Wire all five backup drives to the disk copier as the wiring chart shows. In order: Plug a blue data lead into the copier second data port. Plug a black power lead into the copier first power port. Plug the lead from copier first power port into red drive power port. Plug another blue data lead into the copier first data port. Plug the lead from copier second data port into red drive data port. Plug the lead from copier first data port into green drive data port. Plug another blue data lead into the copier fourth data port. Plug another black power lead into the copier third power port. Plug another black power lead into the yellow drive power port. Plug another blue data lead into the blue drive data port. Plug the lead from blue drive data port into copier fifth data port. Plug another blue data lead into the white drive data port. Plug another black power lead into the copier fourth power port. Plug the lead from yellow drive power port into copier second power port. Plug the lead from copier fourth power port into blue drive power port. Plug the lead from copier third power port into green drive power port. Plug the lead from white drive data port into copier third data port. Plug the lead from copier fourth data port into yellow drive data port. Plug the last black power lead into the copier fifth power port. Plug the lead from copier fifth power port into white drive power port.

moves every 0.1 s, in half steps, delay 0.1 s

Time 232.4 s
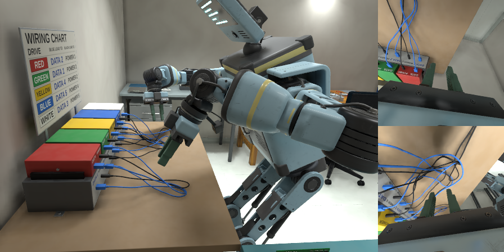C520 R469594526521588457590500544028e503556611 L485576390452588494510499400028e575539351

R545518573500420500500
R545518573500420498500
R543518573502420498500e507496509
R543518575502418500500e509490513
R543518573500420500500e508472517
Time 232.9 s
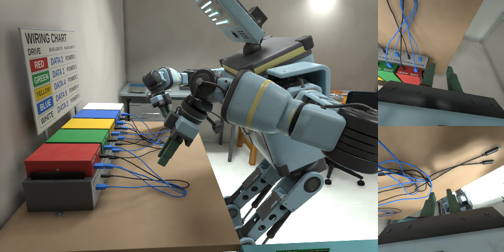C520 R480599544545587479543500590028e506557615 L485576390452588494510499400028e575539351

R545520573500420498500e510456521
R545524573500420498500e514462521
R545534571500420498500e518476522
R541546568500424500500e522488522
R536556562500430500500e524500522
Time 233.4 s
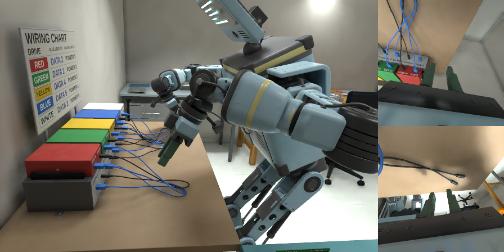C520 R493606566546587519462500593028e510549620 L485576390452588494510499400028e575539351

R531554549500444500500
R523542534500464500500
R512526519500482500500
hold
R500502502
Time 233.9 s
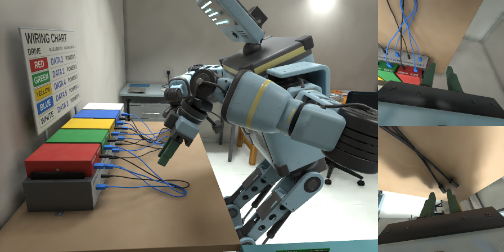C520 R500618578534587537426500567028e515551625 L485576390452588494510499400028e575539351

R500500500500500500500
hold
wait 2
R498502502500500498495
R498506504
R500508504
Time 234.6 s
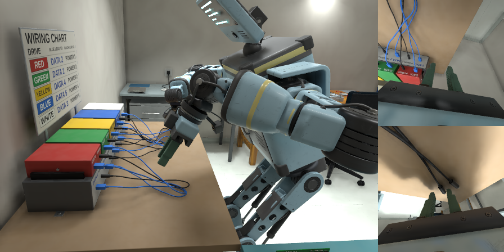C520 R500619578534586537426500567027e515551625 L485576390452588494510499400028e575539351

R500510504
R500510502
R500510502
R502512502
R502512500
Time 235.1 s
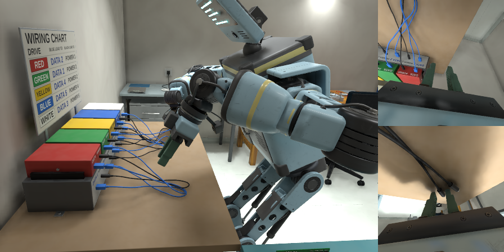C520 R500621579534586537426501567023e515552625 L485576390452588494510499400028e575539351

R500510500
R500500500
hold
hold
hold
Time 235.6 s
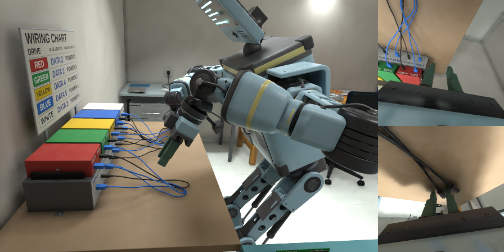C520 R500622579534586537426500567023e515552625 L485576390452588494510499400028e575539351

hold
hold
R500500500500500500477
hold
hold
hold
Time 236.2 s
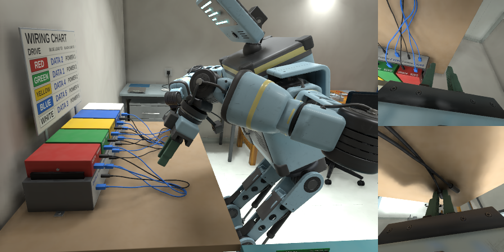C520 R500622579534586537426500567011e515552625 L485576390452588494510499400028e575539351

R498498498
R493482493
R485462486500506500500
R474444481500528500500
R462436480502552500500
R456442481502570498500
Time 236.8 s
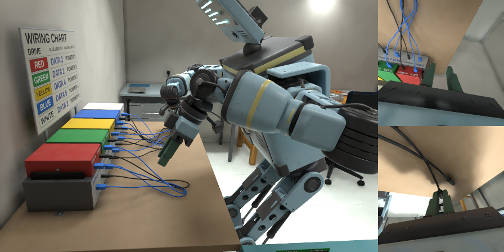C520 R496613576539586532436500577011e514550624 L485576390452588494510499400028e575539351

R455454483500578500500
R455468485500580500500e505486507
R455480485500580500500e504488504
R453486483500580500500e507494507
R453488483500580502500e513496511
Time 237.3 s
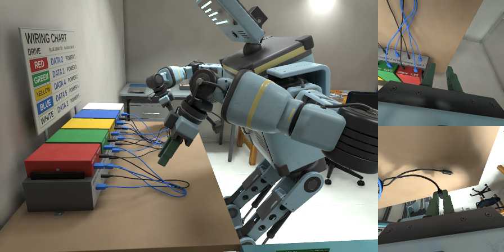C520 R484603571551586498504500600011e513546624 L485576390452588494510499400028e575539351

R453488485500580502500e517496514
R455488485500580500500e520494516
R453486483500582500500
R453486483500580502500
R453488485500580502500
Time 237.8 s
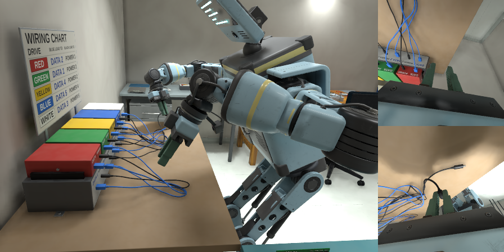C520 R471599567535586464572500569011e517545627 L485576390452588494510499400028e575539351

R453488485500580500500
R453488485500582500500
R453486485500582500500e521486514
R453486485500580500500
R453486485500580500500
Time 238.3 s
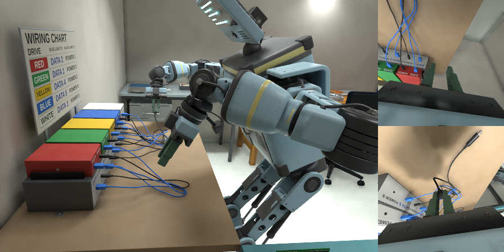C520 R459597563504587450600500508011e523544631 L485576390452588494510499400028e575539351

R455488485500580500500
R455488487500578500500
R455488487500578500500
R455490487500578500500
R455494487500578500500e466490478
